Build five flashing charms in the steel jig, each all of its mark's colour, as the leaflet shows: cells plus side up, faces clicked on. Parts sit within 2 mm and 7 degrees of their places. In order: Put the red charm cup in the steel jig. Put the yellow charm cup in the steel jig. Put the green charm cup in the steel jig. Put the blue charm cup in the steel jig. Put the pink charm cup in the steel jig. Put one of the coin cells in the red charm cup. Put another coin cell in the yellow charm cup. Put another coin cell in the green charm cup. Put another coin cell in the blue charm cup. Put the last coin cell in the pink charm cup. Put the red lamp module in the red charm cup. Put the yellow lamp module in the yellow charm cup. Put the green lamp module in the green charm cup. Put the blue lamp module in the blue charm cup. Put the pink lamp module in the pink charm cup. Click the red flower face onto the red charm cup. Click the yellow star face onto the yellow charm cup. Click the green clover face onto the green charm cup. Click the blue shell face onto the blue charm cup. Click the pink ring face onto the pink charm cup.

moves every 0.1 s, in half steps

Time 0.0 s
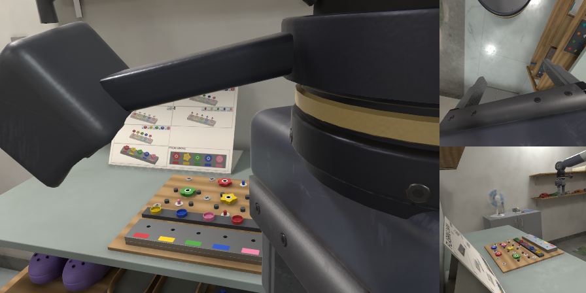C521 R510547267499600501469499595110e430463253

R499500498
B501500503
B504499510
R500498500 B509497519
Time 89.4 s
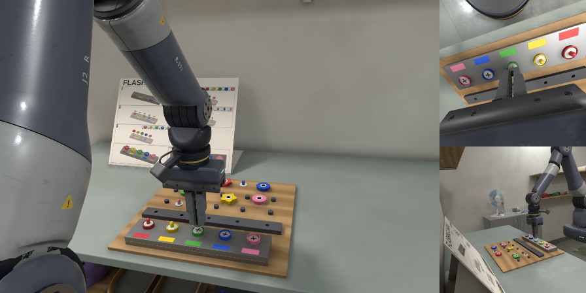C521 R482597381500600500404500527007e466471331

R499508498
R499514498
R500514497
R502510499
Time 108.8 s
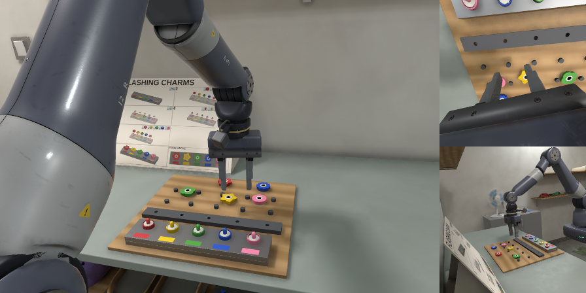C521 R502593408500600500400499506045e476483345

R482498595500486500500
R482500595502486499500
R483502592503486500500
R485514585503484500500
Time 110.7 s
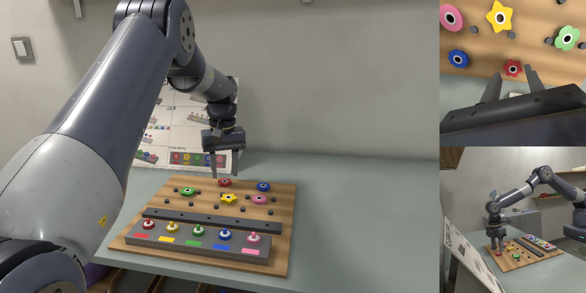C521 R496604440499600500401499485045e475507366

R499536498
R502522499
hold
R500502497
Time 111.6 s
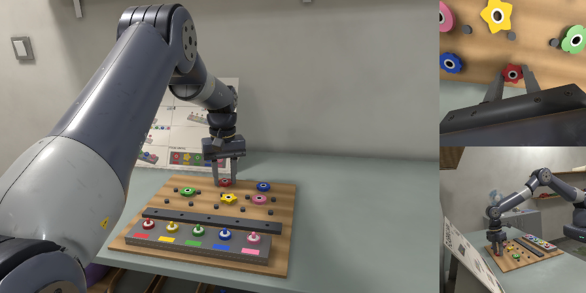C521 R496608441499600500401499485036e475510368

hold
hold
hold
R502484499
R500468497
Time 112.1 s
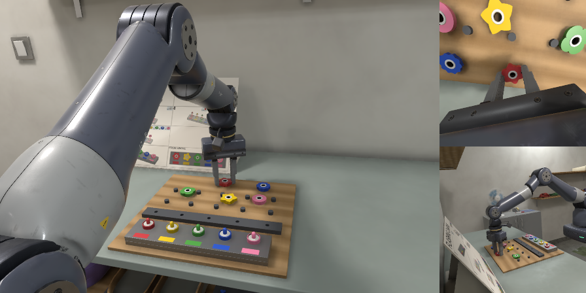C521 R496607441499600500401499485034e475509368

R496452493500498500500
R489442483
R472442463500498500500
R456450443500496500500
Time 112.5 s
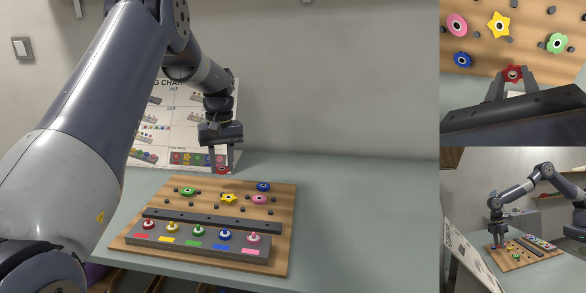C521 R493596437499600500401499483034e473500362

R444470429
R439488423498496501500
R438498419
R438500419498498501500
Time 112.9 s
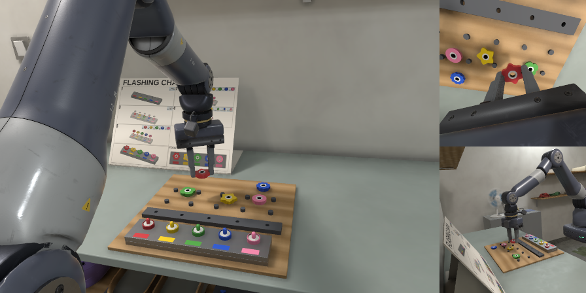C521 R481592421499600500402499481034e466486352

R438498419500498500500
R438498421500496500500
R438500421498496501500
R440500420
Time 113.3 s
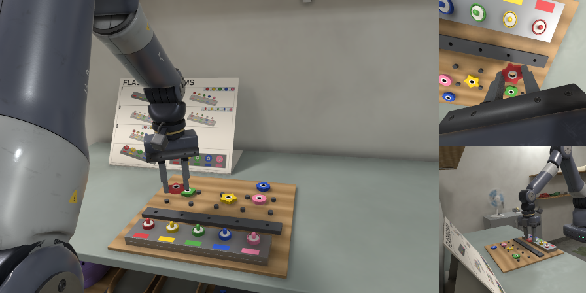C521 R467592404499600500402500478034e459476341

R445504426498498501500
R449510435498496501500
R463518452
R479520471500498500500
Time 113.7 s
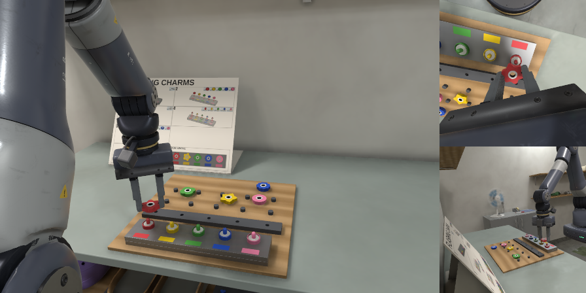C521 R456595390499600499403499477034e454472334

R491514486
hold
hold
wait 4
R500500500
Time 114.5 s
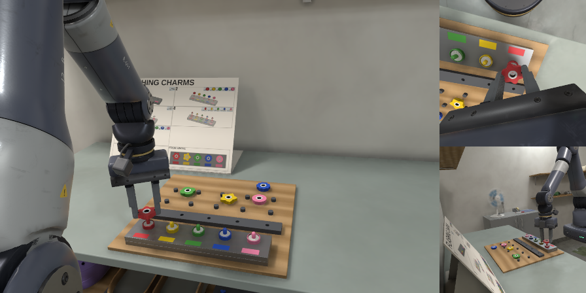C521 R455596389499600499403499476034e454472334

hold
hold
hold
R500504497
R502510496
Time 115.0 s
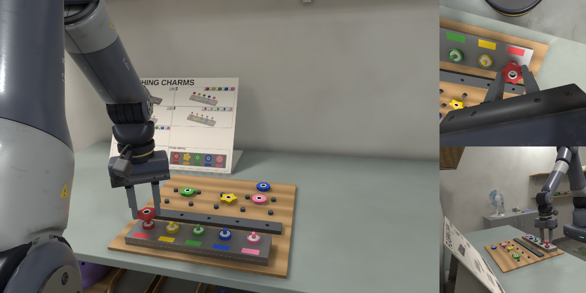C521 R455597389499600499403499476034e454472335

R502516496
R502518499
R500516500
R500510500
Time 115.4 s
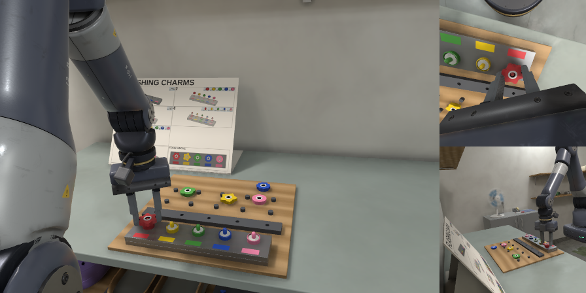C521 R455601388499600499403499476034e454474338

hold
R502500499
hold
hold
R502506499
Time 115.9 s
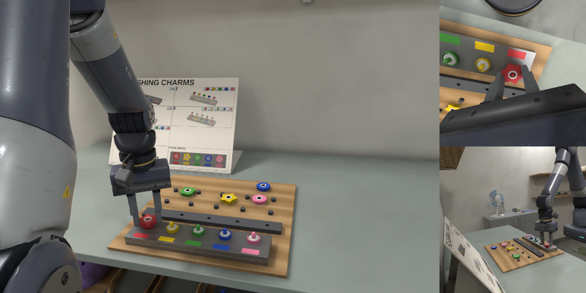C521 R455601388499600499403499476034e454474338

R502514499
R502518499
R502524499
hold
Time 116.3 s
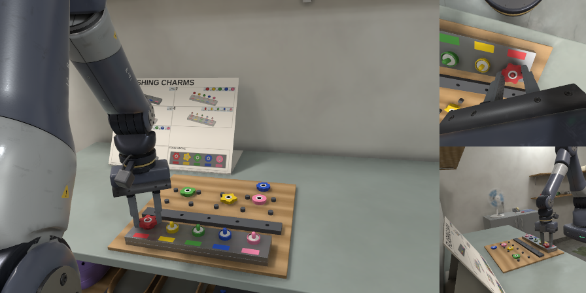C521 R455602388499600500403499476034e454474339

hold
R502512499
R502502499
R502494499
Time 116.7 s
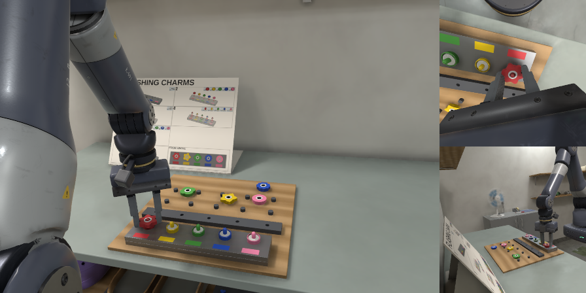C521 R455602388499600499403499476034e454474338

R502490499
R502490499
hold
hold
hold
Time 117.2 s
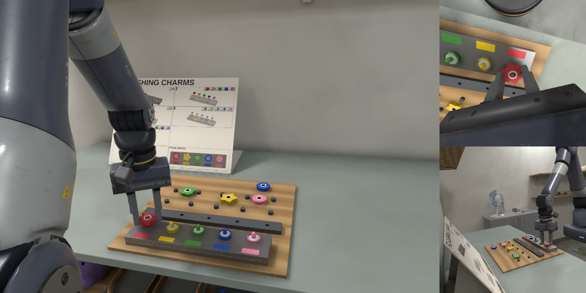C521 R455600388499600499403499476034e454474337

R499504498
R499508498
hold
hold
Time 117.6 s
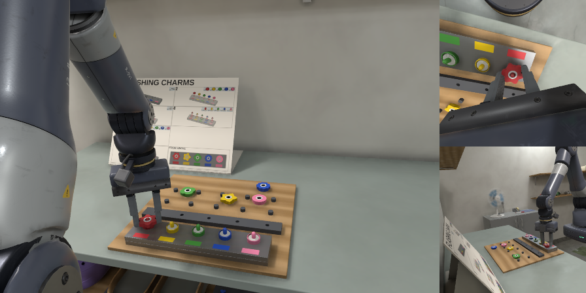C521 R455602388499600499403499476034e454474338

hold
R502500499500500500510
R502500499500500500509
hold
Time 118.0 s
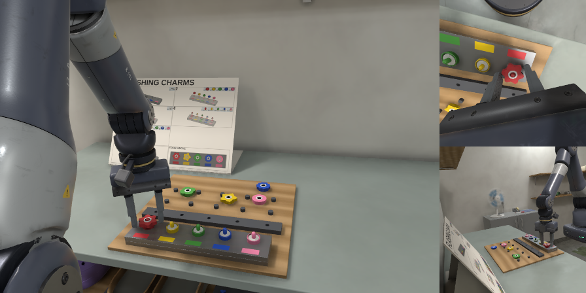C521 R455602388500600499403499476043e454474338

hold
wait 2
R499484498500500500506
R503468500
R521460513501510502500
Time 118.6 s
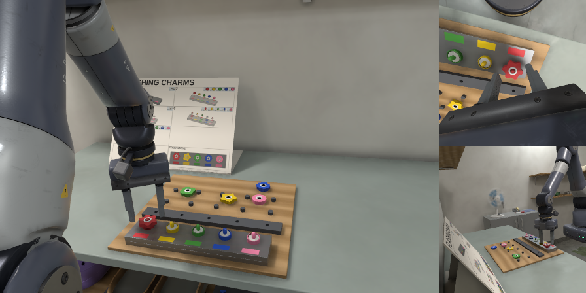C521 R455598389500600499403499476049e454473336

R543464527501518502500
R566476542500522500500
R582488552500522500500
R591496560500522500500
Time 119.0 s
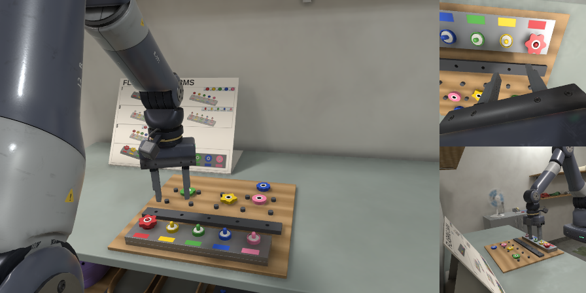C521 R470593399498600500400498493049e460474338

R592498562500522500500
R592500562500522500500
R591502560502522499500
R583512554500522497500
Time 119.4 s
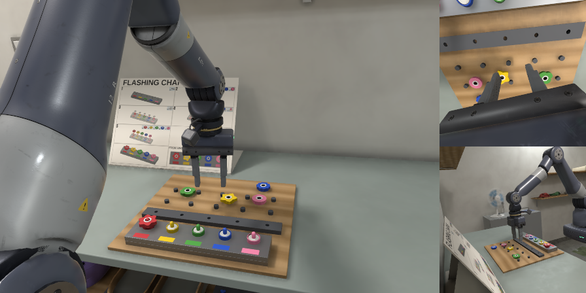C521 R490594413498600500401498510049e470482347

R571522545500522497500
R544532528502520499500
R521536513503516500500
R507524505
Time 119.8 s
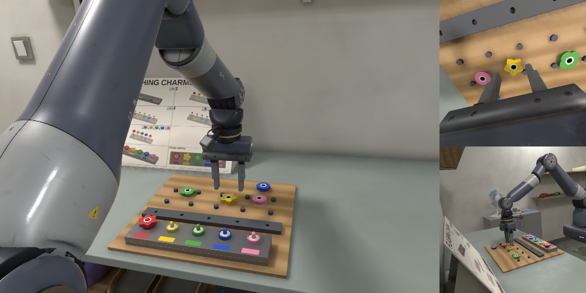C521 R499601419499600500403499523049e476490354

hold
hold
hold
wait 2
R497498497
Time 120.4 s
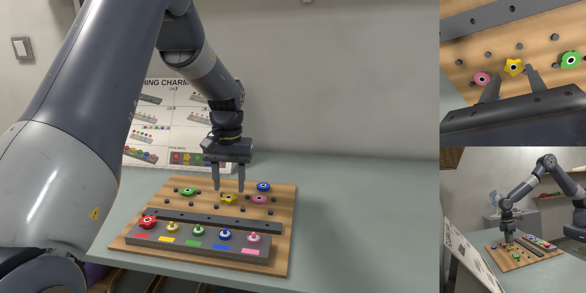C521 R499601419499600501403499523049e476491354

hold
hold
hold
R500520497
R502538496
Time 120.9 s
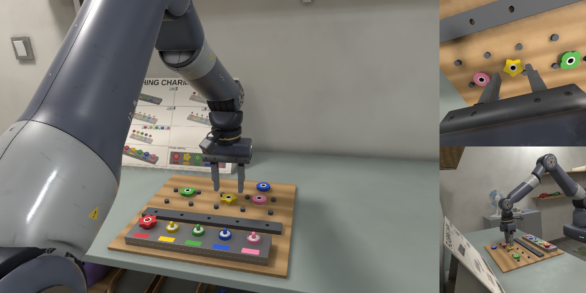C521 R498603419499600501403499523049e476491355

R500536497
R502520499
R500508497
hold
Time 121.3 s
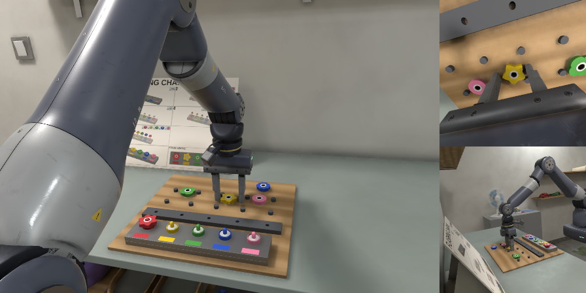C521 R499608418499600501403499523049e477494357

hold
R500498500
R500498500500500500460
R499498498500500500460
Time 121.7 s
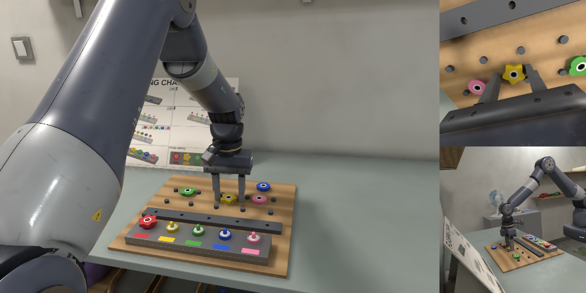C521 R499608419499600501403499523045e477494357

R500498497500500500460
R500498497500500500460
hold
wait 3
R502484499
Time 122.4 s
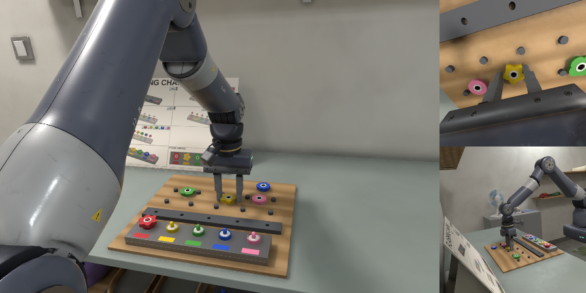C521 R498608418499600500403499523039e477494357

R500468497
R496452493500502500500
R487442485
R471444464
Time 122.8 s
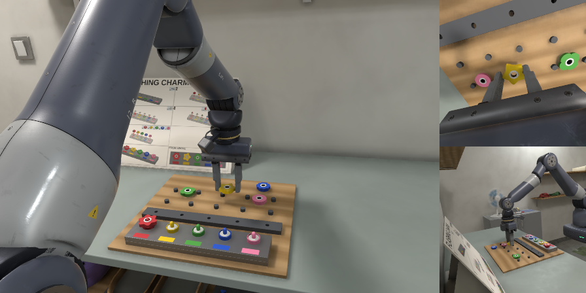C521 R498601418499600501403499524039e475489352

R454456444500502500500
R440474430
R433492425
R434500422497502500500
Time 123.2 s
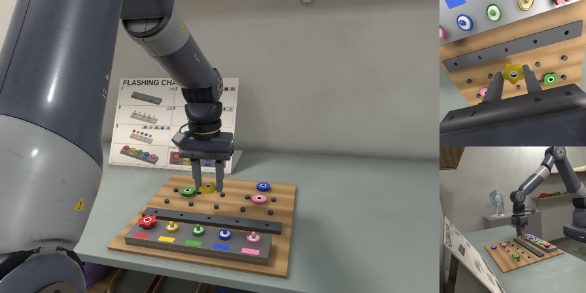C521 R485593404499600501403499525039e468478341

R434500422
R439502429
R446506438
R461514452500502503500
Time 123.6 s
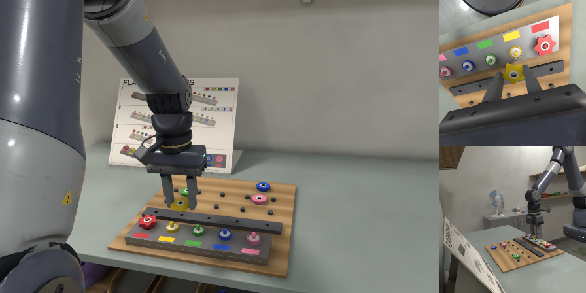C521 R473593390500600500403500526039e461471332

R475520469
R489514486
hold
hold
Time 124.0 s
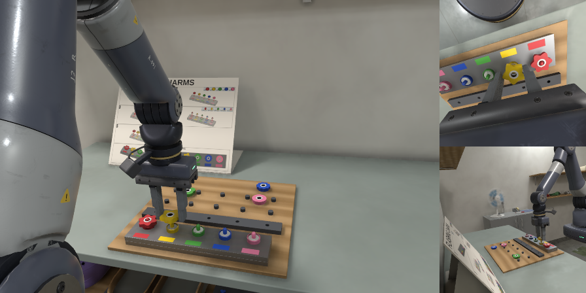C521 R468596384499600499404499527039e460471332

hold
hold
R502500499
R503500500
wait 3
R500506497
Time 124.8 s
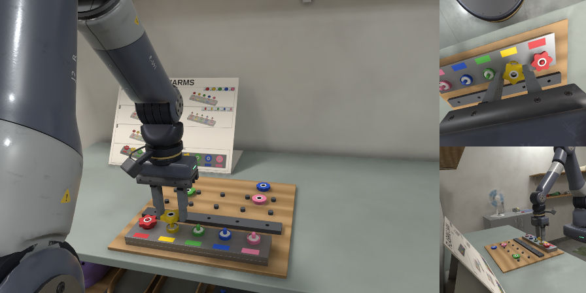C521 R469597384499600500404499527039e460471332

R500512497
R500516500
R500518500
R500516500
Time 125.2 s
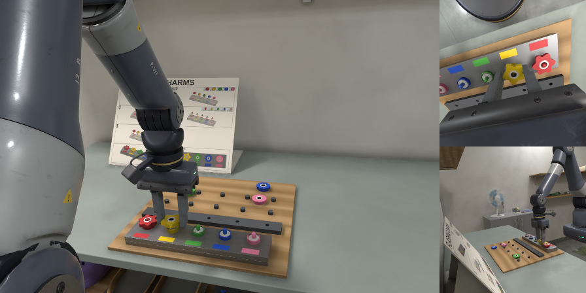C521 R469600384499600499404499527039e461473335

R502510499
hold
R500500497
hold
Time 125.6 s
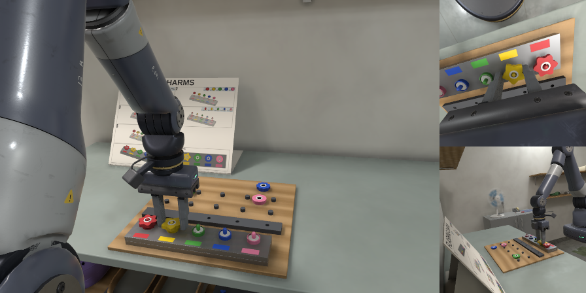C521 R469601384499600500404499527039e461473336

hold
R500506500
R500514500
R500518500
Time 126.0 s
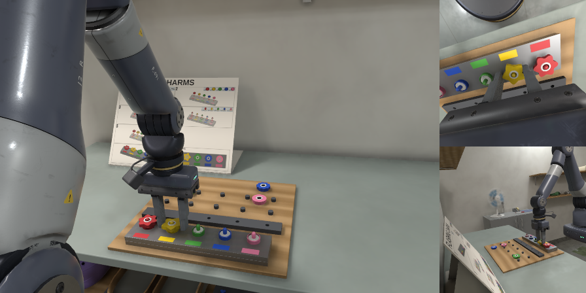C521 R469602384499600500404499527039e461473336

R500522500
R500522500
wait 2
R500512497
R500502497
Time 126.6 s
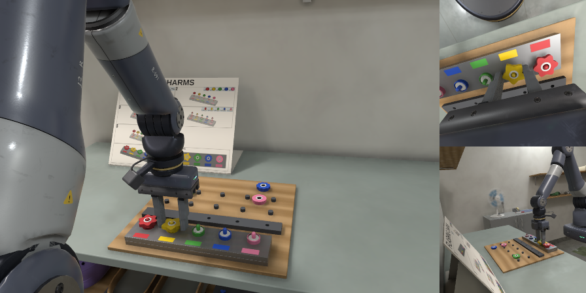C521 R469602384499600500404499527039e461473336

R500494497
R500490497
R500490500
hold
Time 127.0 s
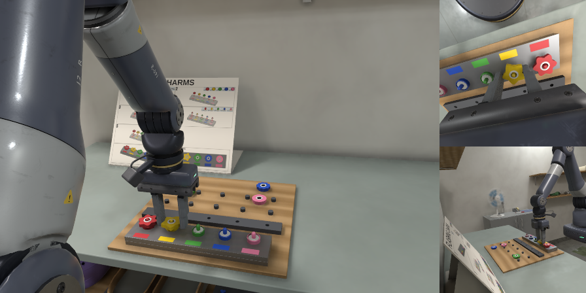C521 R469601384499600499404499527039e461473335

hold
hold
R502504499
R503508497
R500508497
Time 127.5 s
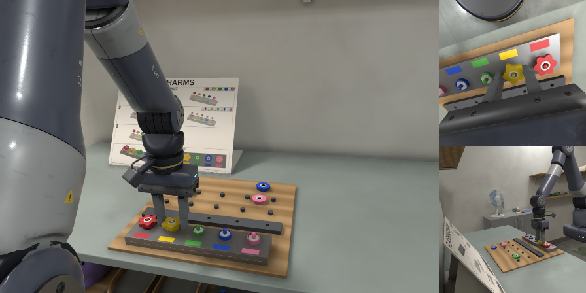C521 R469601384499600499404499527039e461473336

hold
hold
R502500499
R502500499500500500510
R502500499500500500508
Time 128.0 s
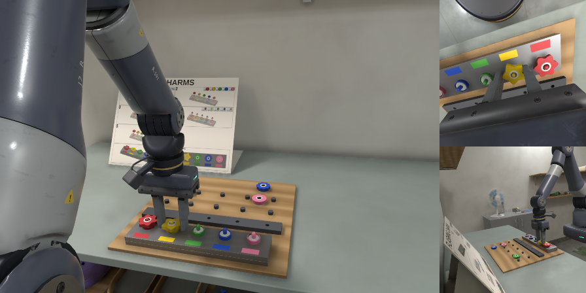C521 R469602384499600499404499527040e461473336

hold
hold
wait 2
R502488499500500500503
R500476500500502500500
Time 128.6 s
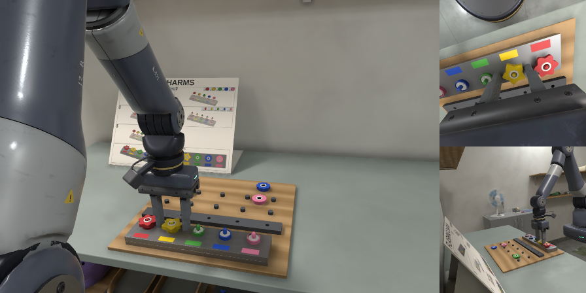C521 R469601384499600499404499527049e461473336

R502466512500516500500
R502464527500532500500
R503474547500538500500
R505486566500538500500
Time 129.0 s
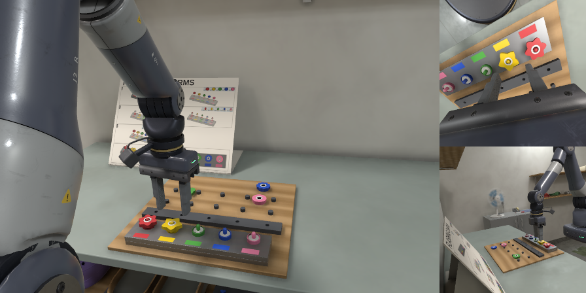C521 R469595389499600500409499542050e460472334

R505494576500538500500
R505498579502538499500
R505498579502538499500
R507498577501538502500
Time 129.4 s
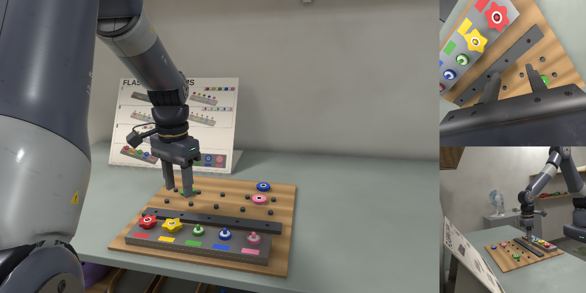C521 R470594408500600500427500569050e461479344

R507500577501538502500
R505504576502538499500
R505514569502538499500
R503524554503536500500
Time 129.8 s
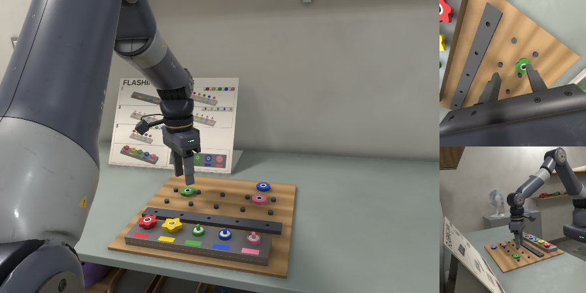C521 R471595424500600500450500587050e462488355

R502530534501532502500
R501528514500526500500
R501516504502516499500
R500504500
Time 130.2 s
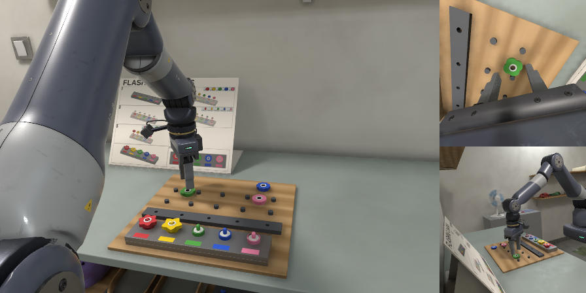C521 R472601429500600500468500595050e462493360

hold
hold
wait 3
R502498496
hold
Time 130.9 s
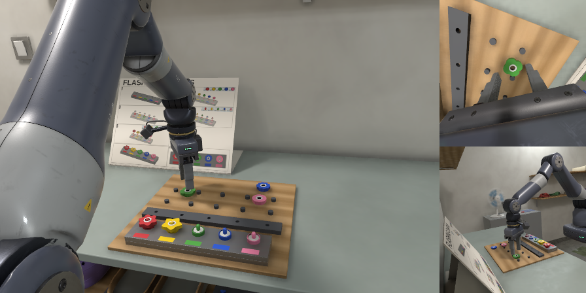C521 R472601429500600500468500595050e462493360

hold
hold
R499518498500502500500
R497538500
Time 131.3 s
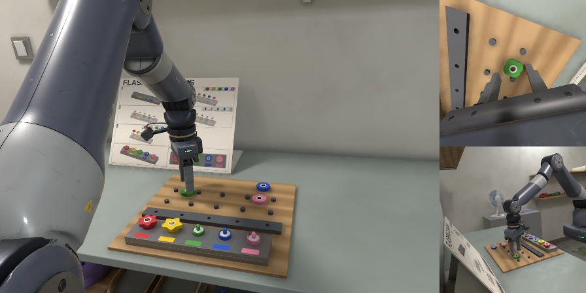C521 R472604429500600500469500595050e462494360

R499536498498502501500
R502520499
R502508499
hold
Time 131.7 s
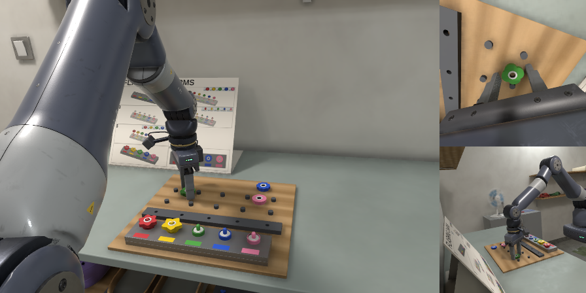C521 R472608429499600500469500595050e463497363

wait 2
R500498497500500500460
R500498497500500500460
R500498497500500500460
R502498499502500499460
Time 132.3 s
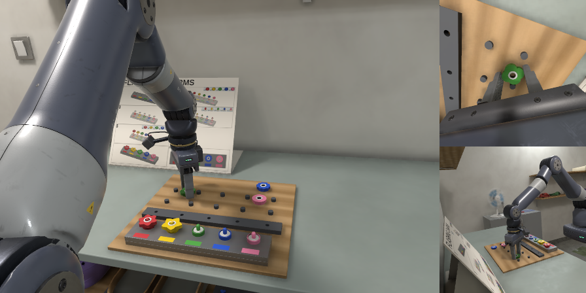C521 R471608429499600499469500595040e463497363

hold
hold
R500498497
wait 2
R500484497
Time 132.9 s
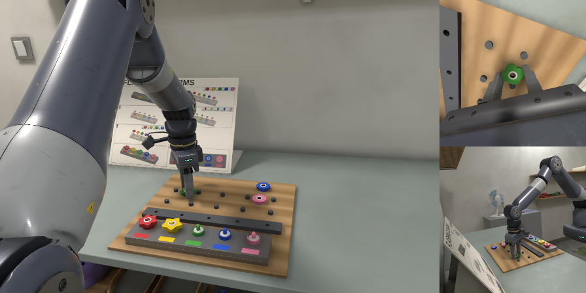C521 R471608429500600500469500595040e463497362

R500466497500502500500
R502446490500512500500
R505438478500522500500
R511442447500528500500
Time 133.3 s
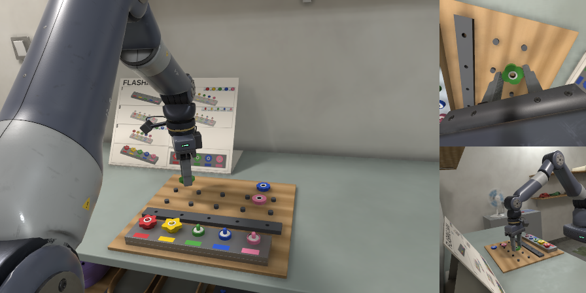C521 R472597426500600500480500598040e462491357

R516458419498528501500
R520476401498528501500
R522494394500528500500
R522500391500526500500
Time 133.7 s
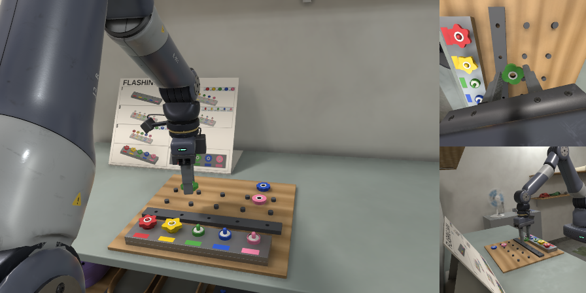C521 R476593408500600500499500600040e463479344

R522500391497528500500
R520502398497528500500
R517508414500526500500
R515516436500524500500
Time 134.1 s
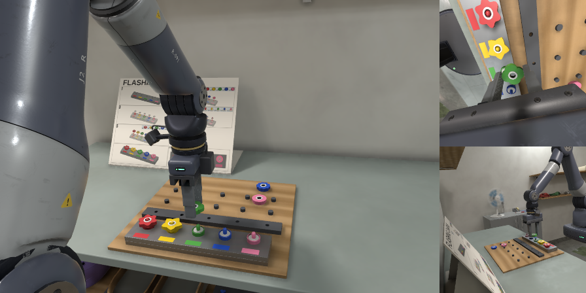C521 R480594384500600500522500598040e465471331

R508522460500520500500
R503516482
hold
R502498499
hold
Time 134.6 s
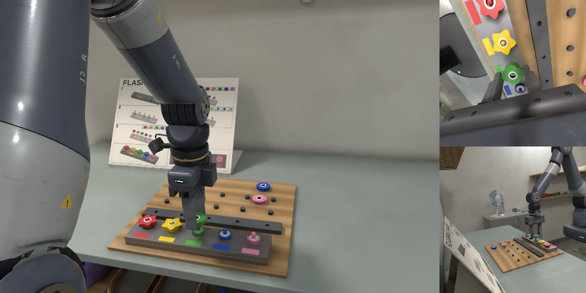C521 R481596381500600500528500596040e466471330

R502500499
R501506502
R503510500
R502516499
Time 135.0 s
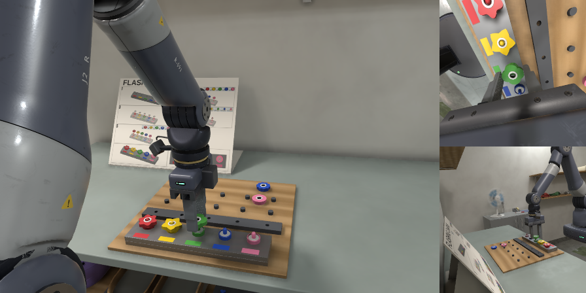C521 R482598381500600500528500596040e466471331

R502518499
R500516500
R500510500
hold
